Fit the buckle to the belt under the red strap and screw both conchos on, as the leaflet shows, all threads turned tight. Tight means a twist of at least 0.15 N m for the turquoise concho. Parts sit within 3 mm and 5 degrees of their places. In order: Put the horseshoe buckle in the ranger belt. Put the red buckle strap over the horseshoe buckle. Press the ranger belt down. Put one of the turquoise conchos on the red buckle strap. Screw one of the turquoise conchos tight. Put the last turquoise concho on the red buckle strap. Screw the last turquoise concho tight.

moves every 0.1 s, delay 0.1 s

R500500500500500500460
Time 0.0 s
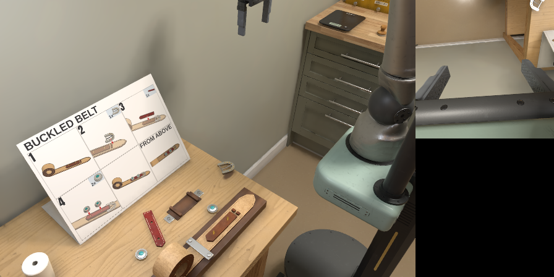C541 R532614505500600500435500424110e610553458

R498506495500498500460
R496514488500494500461
R493524481500489500500
R490532475500486500500
R489537471500485500500
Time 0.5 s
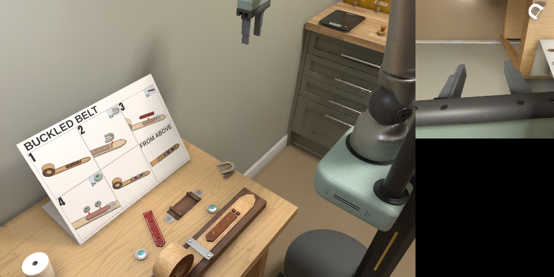C541 R530622498500600500444500417058e610553457

R489538469500484500500
R490538470500484500500
R489538470500484500500
R489537470500484501500
R489537470500484501500
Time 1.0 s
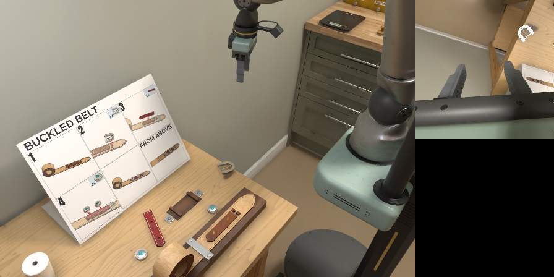C541 R524643481500600500472500404058e605554454

R490538470500484500500
R489538470500484500500
R489538471499484500500e477508486
R489538471499485500500
R490538470500485500500
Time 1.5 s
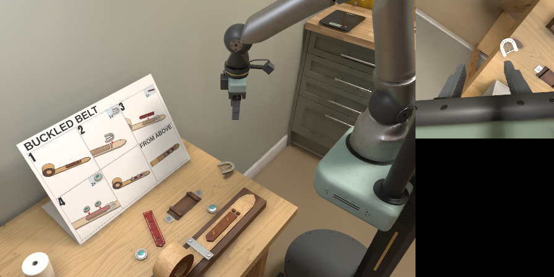C541 R518665465501600500503500400058e594558448

R490538471500484501500
R490536474500485501500
R491532478500487500500
R494525482499490500500
R496519488499493501500
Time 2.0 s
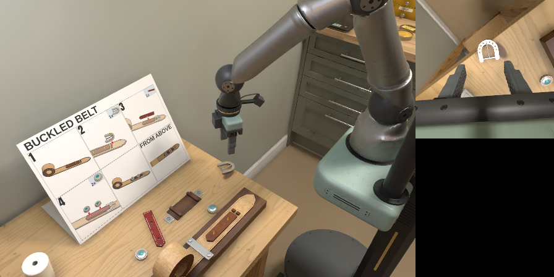C541 R513685450501600500531500405058e580565442

R498511494500496501500
R499504498
R500500499
hold
hold
R499506501500499500500
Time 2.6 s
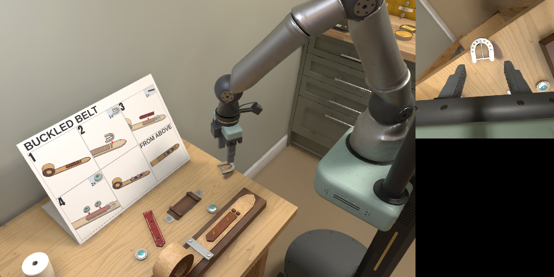C541 R512689447500600500535500406058e577567440

R499517503500498500500
R499521503
R499518502500499500500
R500511501
R500504500
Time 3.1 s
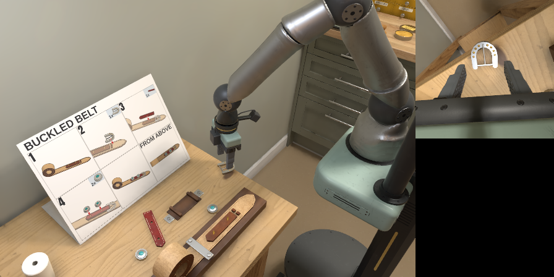C541 R512697448500600500538500407058e572570441

hold
hold
R500501500
R500508500
R500515500
R500515501e491508496
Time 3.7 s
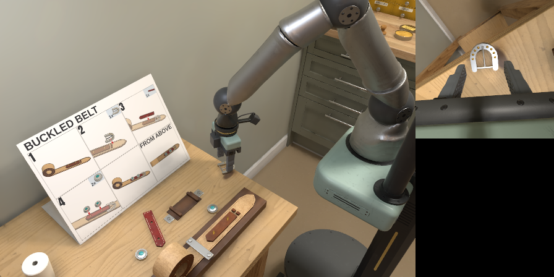C541 R512700448500600500538500407058e570572441

R500512500
R500509500
R500506500
R500503500
hold
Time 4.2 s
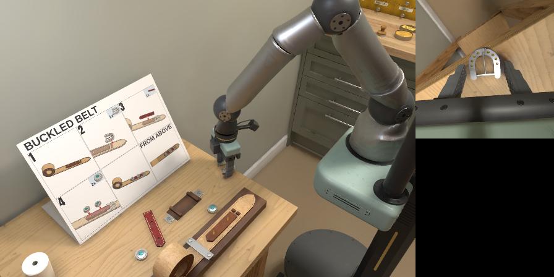C541 R512705448500600500538500407058e566575439

hold
R500500500500500500460
R500500500500500500460
R500500500500500500460
R500500500500500500490
R500500500500500500490
R500500500500500500490
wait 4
R500493500
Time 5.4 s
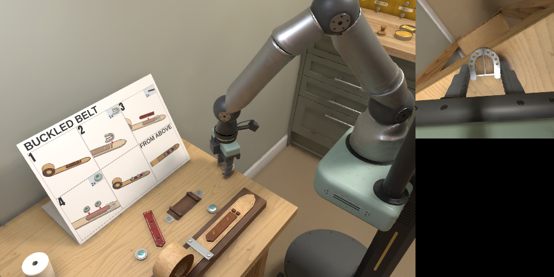C541 R512705448500600500538500407045e566575440

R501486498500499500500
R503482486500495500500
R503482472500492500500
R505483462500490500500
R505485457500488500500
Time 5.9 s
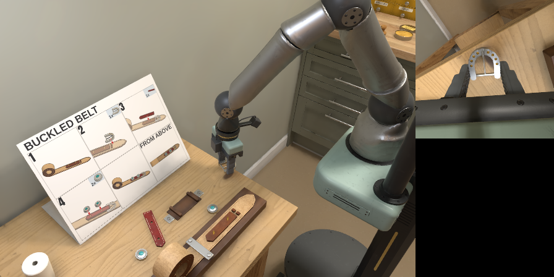C541 R512698442500600500544500410045e572571438

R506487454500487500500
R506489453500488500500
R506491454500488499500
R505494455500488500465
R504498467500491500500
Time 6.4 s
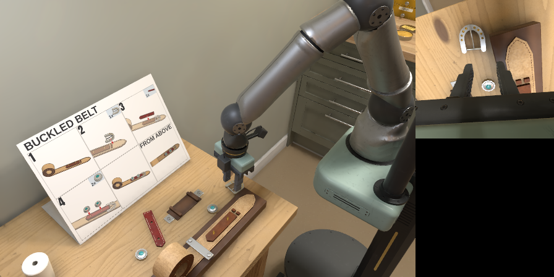C541 R516691417500600500564500423035e579569430

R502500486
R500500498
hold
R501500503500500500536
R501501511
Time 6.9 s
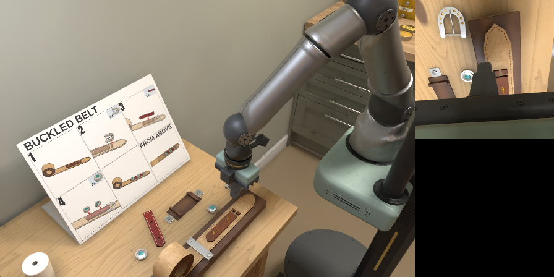C541 R517691408500600500570500428000e579569427

R502503520
R503504529
R504505533
R504506531
R503507524
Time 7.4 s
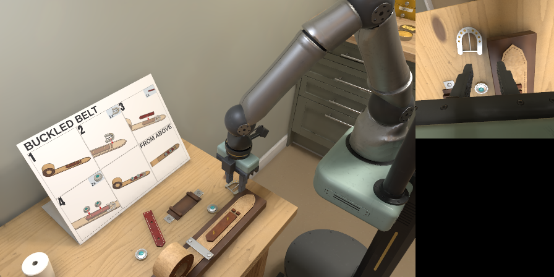C541 R518692421500600500570500428036e579568432

R502508516
R502507509
R500504504
R500501501
hold
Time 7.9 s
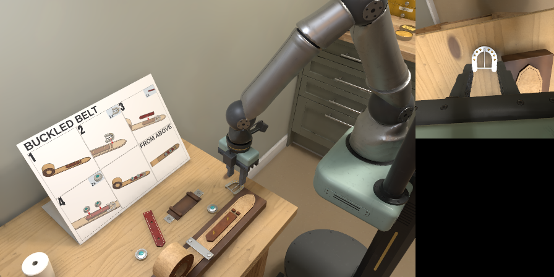C541 R519696429500600500570500428036e577568436

hold
R500507500500500500464
R500514500
R500514500
R500511500
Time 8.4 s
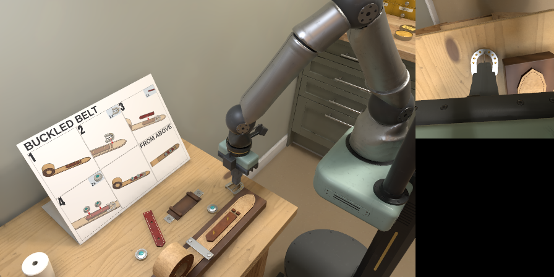C541 R519700429500600500570500428000e575569435

R500509500
R500508500
R500506500
R500504500
R498504503
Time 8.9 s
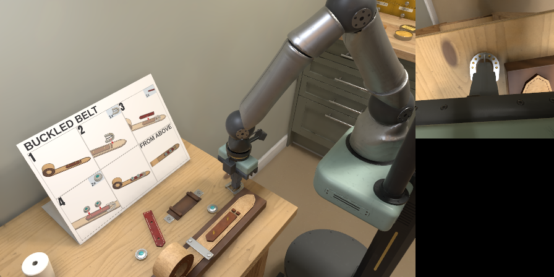C541 R519703429500600500570500428000e572572434

R497504506
R496504508
R496504509
R496504509
R496504509
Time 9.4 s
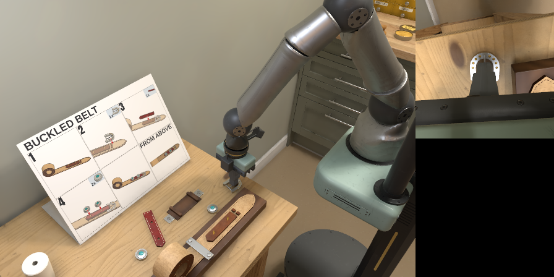C541 R518703432500600500570500428000e571572436

R496504509
R496504509
hold
R499504503
hold
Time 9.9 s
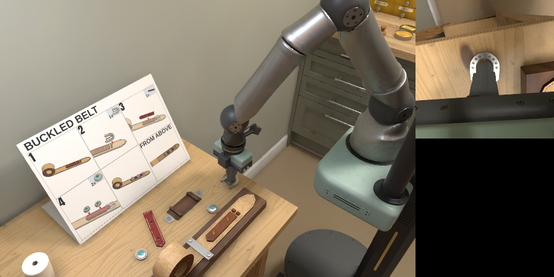C541 R516703435500600500570500428000e570572438

hold
R500495502
R499487501500501500540
R498481497500503500540e512492496
R498482494500506500540
R498493494500506500518
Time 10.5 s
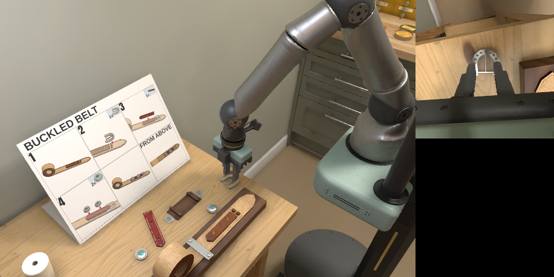C541 R516698435500600500568500427040e573570438

R498503497500504500500
R498505499500502500500
hold
R500500500
hold
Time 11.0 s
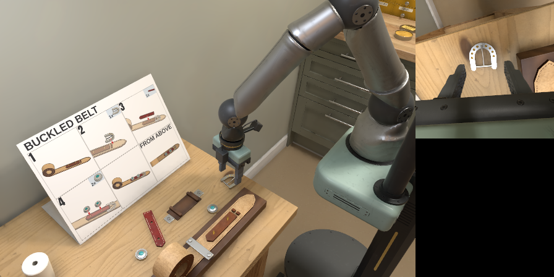C541 R515698433500600500563500422058e574570436

R500501500
R499507501
R499514502
R499515502
R500513501
R500509500
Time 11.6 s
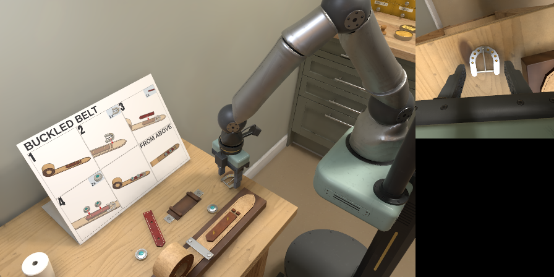C541 R514703434500600500563500422058e570573436

R501506500
R500503500
hold
hold
R500500500500500500460
